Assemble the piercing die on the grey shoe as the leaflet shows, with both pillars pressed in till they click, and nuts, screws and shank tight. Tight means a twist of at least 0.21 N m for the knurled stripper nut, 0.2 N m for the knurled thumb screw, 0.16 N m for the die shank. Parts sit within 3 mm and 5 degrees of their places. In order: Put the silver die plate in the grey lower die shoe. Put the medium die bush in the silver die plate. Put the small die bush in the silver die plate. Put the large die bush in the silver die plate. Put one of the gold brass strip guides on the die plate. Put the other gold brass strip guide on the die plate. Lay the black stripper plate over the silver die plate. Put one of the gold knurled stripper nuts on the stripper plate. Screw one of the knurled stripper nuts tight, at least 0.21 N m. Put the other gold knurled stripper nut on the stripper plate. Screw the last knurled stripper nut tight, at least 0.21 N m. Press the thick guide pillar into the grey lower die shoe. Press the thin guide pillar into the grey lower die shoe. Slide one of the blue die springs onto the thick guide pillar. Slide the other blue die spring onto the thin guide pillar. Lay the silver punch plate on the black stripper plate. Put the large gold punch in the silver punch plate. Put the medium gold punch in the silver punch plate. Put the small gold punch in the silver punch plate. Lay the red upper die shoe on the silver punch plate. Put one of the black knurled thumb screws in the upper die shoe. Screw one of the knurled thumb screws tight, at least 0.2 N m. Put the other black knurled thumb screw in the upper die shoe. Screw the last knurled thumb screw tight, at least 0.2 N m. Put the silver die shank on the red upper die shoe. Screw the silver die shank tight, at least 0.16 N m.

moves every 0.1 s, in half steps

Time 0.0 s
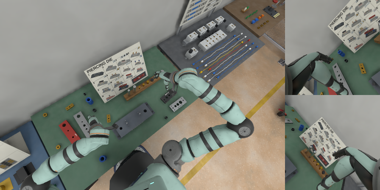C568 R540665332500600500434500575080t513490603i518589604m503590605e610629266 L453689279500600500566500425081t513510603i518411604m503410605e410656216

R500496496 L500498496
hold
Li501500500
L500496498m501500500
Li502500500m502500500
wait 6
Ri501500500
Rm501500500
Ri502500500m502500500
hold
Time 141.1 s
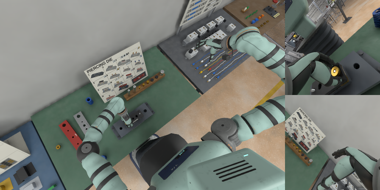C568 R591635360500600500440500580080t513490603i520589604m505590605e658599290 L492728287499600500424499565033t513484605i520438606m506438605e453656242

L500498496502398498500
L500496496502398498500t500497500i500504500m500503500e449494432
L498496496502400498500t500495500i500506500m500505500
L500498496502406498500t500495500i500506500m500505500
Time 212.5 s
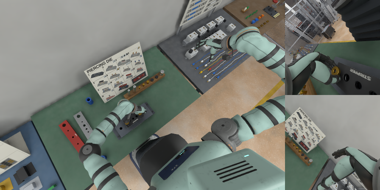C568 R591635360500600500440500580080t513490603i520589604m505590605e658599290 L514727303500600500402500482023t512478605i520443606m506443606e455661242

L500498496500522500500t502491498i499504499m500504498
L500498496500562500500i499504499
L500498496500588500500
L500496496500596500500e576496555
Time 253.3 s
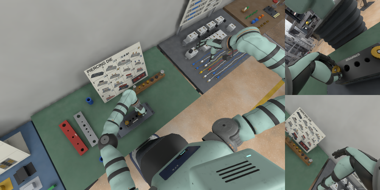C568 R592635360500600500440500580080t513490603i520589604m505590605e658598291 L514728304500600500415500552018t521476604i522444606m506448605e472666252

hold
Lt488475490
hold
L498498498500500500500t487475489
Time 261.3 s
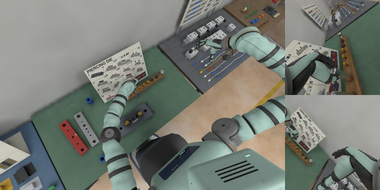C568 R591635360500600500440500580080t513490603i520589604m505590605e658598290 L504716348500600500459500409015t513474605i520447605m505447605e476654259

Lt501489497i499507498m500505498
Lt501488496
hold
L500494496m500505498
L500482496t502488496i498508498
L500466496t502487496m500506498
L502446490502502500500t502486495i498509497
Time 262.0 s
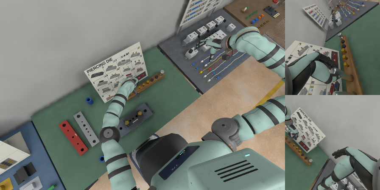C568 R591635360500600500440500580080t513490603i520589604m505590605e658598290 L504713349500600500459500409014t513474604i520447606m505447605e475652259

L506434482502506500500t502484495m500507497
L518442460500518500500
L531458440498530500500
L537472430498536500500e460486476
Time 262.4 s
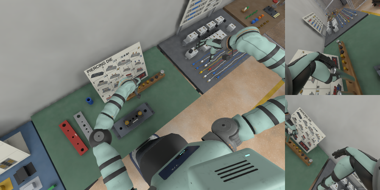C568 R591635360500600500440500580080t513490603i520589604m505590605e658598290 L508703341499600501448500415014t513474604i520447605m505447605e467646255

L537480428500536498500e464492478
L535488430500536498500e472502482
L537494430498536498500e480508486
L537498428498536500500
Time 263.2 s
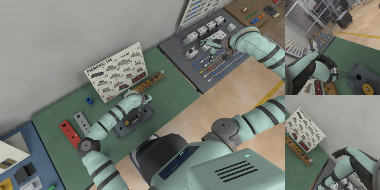C568 R591635360500600500440500580080t513490603i520589604m505590605e658598290 L523703314500600501413500451014t513474604i520447605m505447605e457649247

L512518476500512500500
L506510488
hold
hold
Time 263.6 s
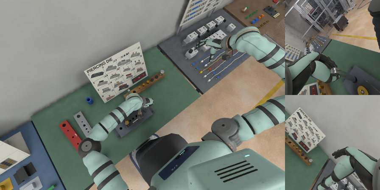C568 R591635360500600500440500580080t513490603i520589604m505590605e658598290 L525706311500600501410500455014t513474604i520447605m505447605e457651247

L500494496
hold
L500498496
L498502498
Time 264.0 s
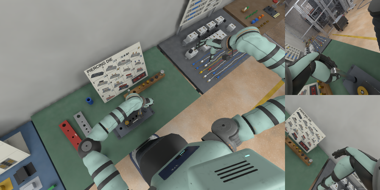C568 R591635360500600500440500580080t513490603i520589604m505590605e658598290 L525707311500600501410500455014t513474604i520447605m505447605e457651247

L498504498
L500502498
L500502498
L500504498
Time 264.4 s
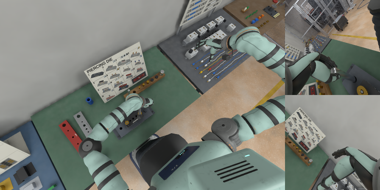C568 R591635360500600500440500580080t513490603i520589604m505590605e658598290 L525708311500600501410500456014t513474604i520447605m505447605e457652247

L500506498
L500506496
L500510494
L500514494
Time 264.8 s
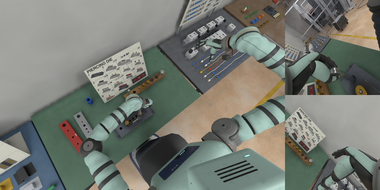C568 R591635360500600500440500580080t513490603i520589604m505590605e658598290 L525711311500600500410500455014t513474604i520447605m505447605e457654247

L500514494
L500512494
L498508496
L498502496
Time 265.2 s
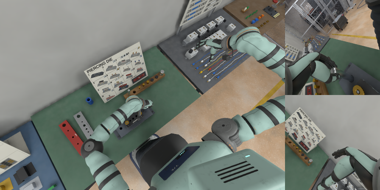C568 R591635360500600500440500580080t513490603i520589604m505590605e658598290 L525714311500600501410500456014t513474604i520447605m505447605e458656246

hold
hold
L500504498t501482493i499510496m499508497
L500510498t501480492i498511496
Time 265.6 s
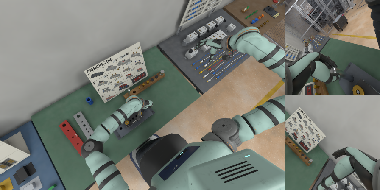C568 R591635360500600500440500580080t513490603i520589604m505590605e658598290 L525715311500600501410500455013t513473604i520447605m505447605e458657246

L498512496t501479492m500509496
L496514496
L496518498t502480493
L498518498
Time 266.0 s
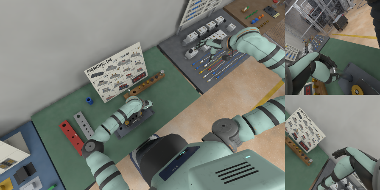C568 R591635360500600500440500580080t513490603i520589604m505590605e658598291 L525716311500600501411501455013t512473604i520447605m505447604e458658246

hold
L498510496
L498502496
L498494496
L498492496
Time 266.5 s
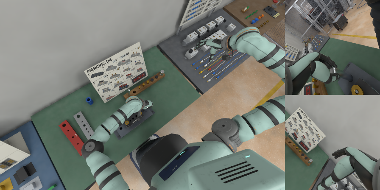C568 R591635360500600500440500580080t513490603i520589604m505590605e658598291 L525716311500600501410500455013t512473604i520447605m505447605e458658246

hold
hold
L500496496t502484495i499508498m500508497
Lt501495498i500503499m500503499
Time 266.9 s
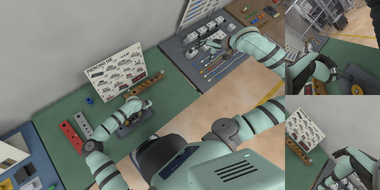C568 R591635360500600500440500580080t513490603i520589604m505590605e658598290 L525716311500600501410500455014t512473604i520447605m505446605e458658246

L500494498t500501500i500499500m500499500
Lt500501500
Lt500501500i499498500m500498500
Lt500502500i499498500m500497500
Lt500506500i500494500m500494500
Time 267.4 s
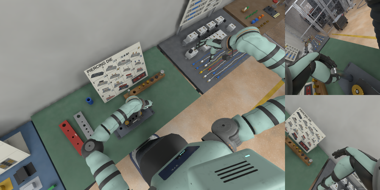C568 R591635360500600500440500580080t513490603i520589604m505590605e658598290 L525716311500600501410500455019t512476605i520444605m505444605e458657246

Lt500507500i500494500
Lt500505500i500496500m500497500
L500498496
L500494496
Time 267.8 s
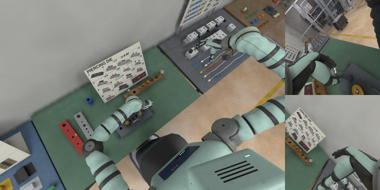C568 R591635360500600500440500580080t513490603i520589604m505590605e658598290 L525716311500600501410500455030t512482605i520439605m505439605e458657246

L500480496
L496462500t501501500i500499500m500499500
L480448518500494500500
L460446538500486500500
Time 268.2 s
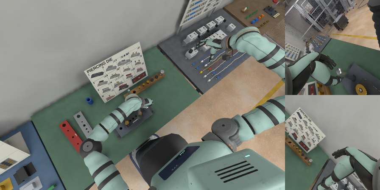C568 R591635360500600500440500580080t513490603i520589604m505590605e658598290 L523709313499600501411500454031t513482605i520439605m505439605e457653247

L442458555500482498500t500501500
L429474565500478500500e508484510
L427488569500476500500e516490516
L427496571500476500500
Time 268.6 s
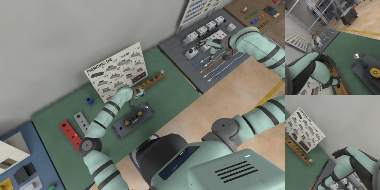C568 R591635360500600500440500580080t513490603i520589604m505590605e658598290 L509703327500600500420500440032t513483605i520438605m505438605e458649249

L429506569502476500500
L437514559502478502500
L456522540502486502500
L476522522502492502500
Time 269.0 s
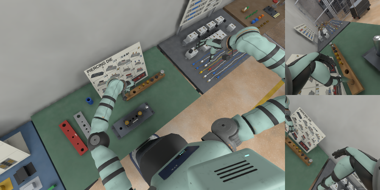C568 R591635360500600500440500580080t513490603i520589604m505590605e658598290 L495706340501600499429500429032t513483605i520438605m505438605e466652254

L490514508
hold
hold
hold
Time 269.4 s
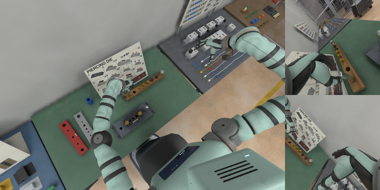C568 R591635360500600500440500580080t513490603i520589604m505590605e658598290 L494708341500600500430500428032t513483605i520438605m505438605e467653254

L498506498
L498516498t500497500i500503500m500503500
L500524496502500500500i500502500m500501500
L500526496t500491498i500504499m500504499
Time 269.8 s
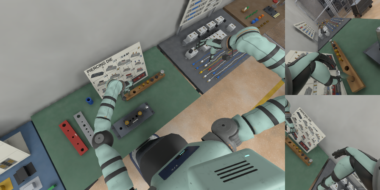C568 R591635360500600500440500580080t513490603i520589604m505590605e658598290 L494712341500600500430500428029t513481605i520440605m505440605e468656254

L500522498t500499500i500501500m500501500
L500516496t500494499i500504499m500503499
L500506496t500502501i500501501m500501501
Lt500497500i500502500m500502500
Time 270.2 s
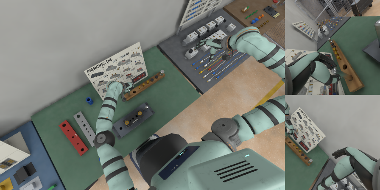C568 R591635360500600500440500580080t513490603i520589604m505590605e658598290 L494716341500600500430500428021t513476604i520443605m505442605e470658255

Lt500503501i500499501m500500501
Lt500499500i500503500m500502500
Lt500496500i500505500m500505500
Li500506500
Lt500496500i500506500m500505500
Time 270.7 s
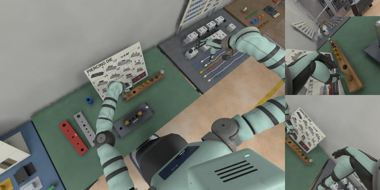C568 R591635360500600500440500580080t513490603i520589604m505590605e658598290 L494716341500600501430500428015t513474604i520447606m505447605e470658255

Lt500496500i500506500m500505500
Lt500501500i500501499m500505500
Lt500497499i499503499m500501499
Lt501490497i499505498m500502498
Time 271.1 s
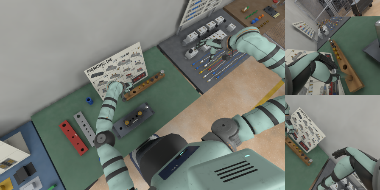C568 R591635360500600500440500580080t513490603i520589604m505590605e658598290 L494716341500600501430500428013t513475605i520450605m505450606e470658255

Lt501486496i499506498m500503498
Li499506498m500504498
Li499507498m500505498
hold
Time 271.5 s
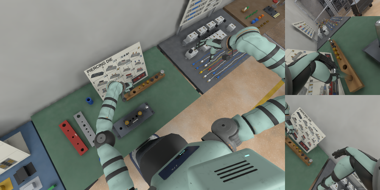C568 R591635360500600500440500580080t513490603i520589604m505590605e658598290 L494716341500600500430500428011t513473604i520450605m505449605e470658255

Lt501488496
hold
hold
L500482496
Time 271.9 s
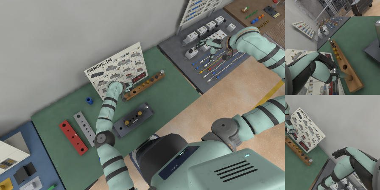C568 R591635360500600500440500580080t513490603i520589604m505590605e658598290 L494716341500600501431500428010t513473604i521451606m506450605e470658255

L500466496
L498444494t502488496
L498424490500502500500t502487495i498508497m499506497e476454496
L494412472500508500500t502485495m499507497
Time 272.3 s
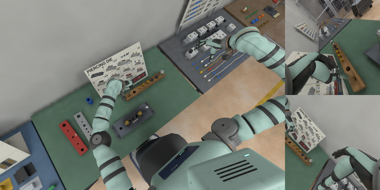C568 R591635360500600500440500580080t513490603i520589604m505590605e658598290 L494705341500600501430500428010t513472604i521450606m505450605e466652254

L490412450500514500500i497509497
L487424430498522500500
L483438414498526500500t503485495
L481454404498530500500
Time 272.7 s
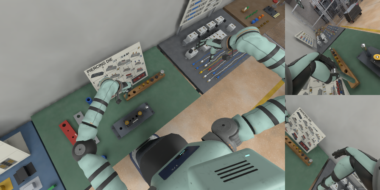C568 R591635360500600500440500580080t513490603i520589604m505590605e658598290 L491690327499600501421500439009t512472604i520450606m505450605e452644244

L479468400498532498500
L479482398498534498500e453496438
L479494396496534498500e457498434
L479508396496534500500
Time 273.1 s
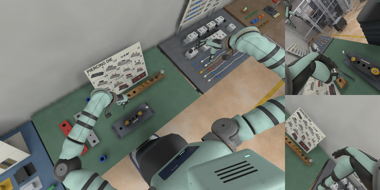C568 R591635360500600500440500580080t513490603i520589604m505590605e658598290 L487686305499600501408500460009t513472604i520450606m505450605e441642229

L479520398498532500500
L479534404498530498500
L481550414496528498500
L487560434496522500500
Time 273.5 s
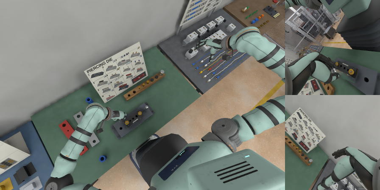C568 R591635360500600500440500580080t513490603i520589604m505590605e658598290 L482694285499600501402500482009t513472604i520450606m505450605e435647215

L492562454498516500500
L496552474
L498536488
L500516496500502500500
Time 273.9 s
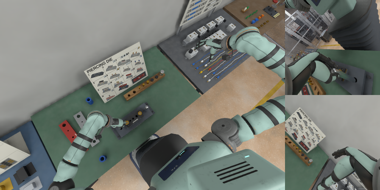C568 R591635360500600500440500580080t513490603i520589604m505590605e658598290 L481706279500600500401500488009t513472604i520450606m505450605e435654211

hold
hold
hold
L500498498
